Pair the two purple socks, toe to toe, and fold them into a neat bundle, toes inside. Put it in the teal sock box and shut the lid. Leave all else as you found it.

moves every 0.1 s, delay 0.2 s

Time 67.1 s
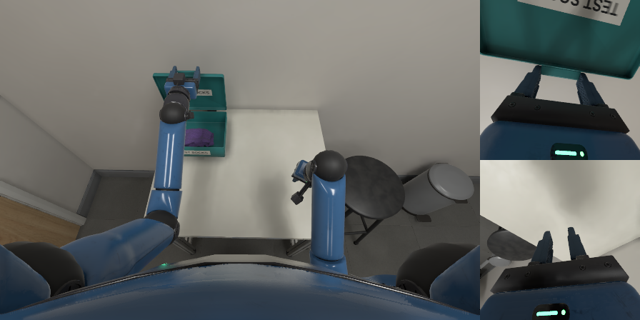C560 R551669325499596527412486545032e554652240 L453628412503510599400500503070e447645280 E500560

L497525453495500500500
L497531456495500500500
L498535459495500500500
L498540463493500500500
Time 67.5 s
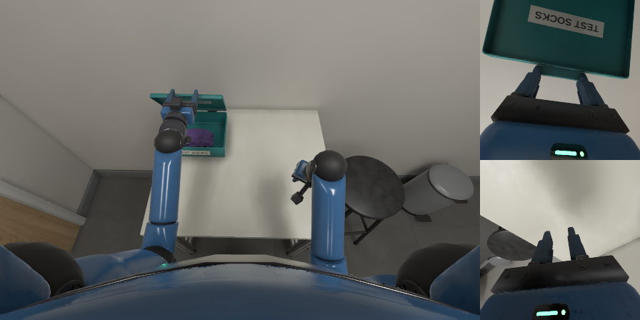C560 R551669325499596527412486545032e554652240 L452636391504514599400500504070e447651259 E500560

L498543468493500500500
L498547473494500500504
L499549477494500500500
L499546483495499500500
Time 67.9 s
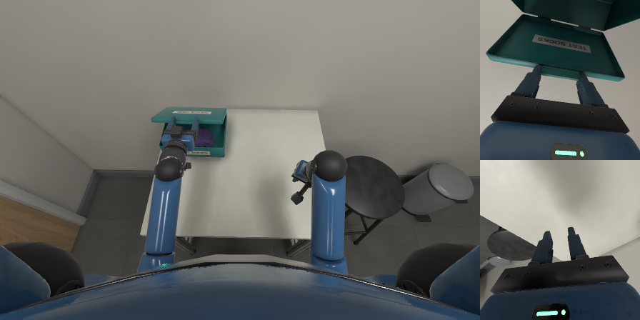C560 R551669325499596527412486545032e554652240 L452652375504521598400500504069e446652240 E500560

L499541489495500500500
L499533493
L500525496497500500500
L500519497497500500500
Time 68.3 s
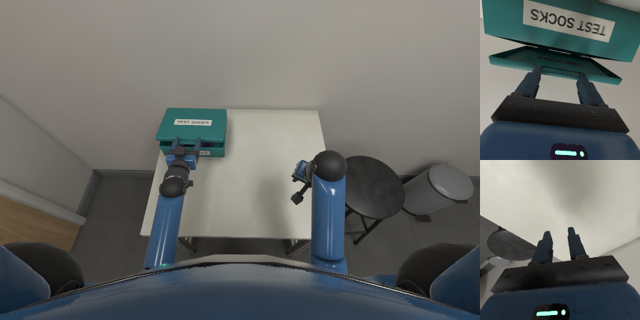C560 R551669325499596527412486545032e554652240 L451671368504527596400500504070e445651232 E500560

L500513498498500500520
L500509499
hold
hold
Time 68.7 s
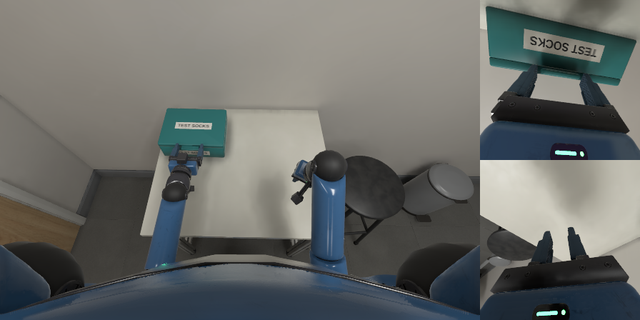C560 R551669325499596527412487545032e554652239 L451678366503529596400500504089e445651231 E500560

hold
hold
L500496495
L500492488
L499487477
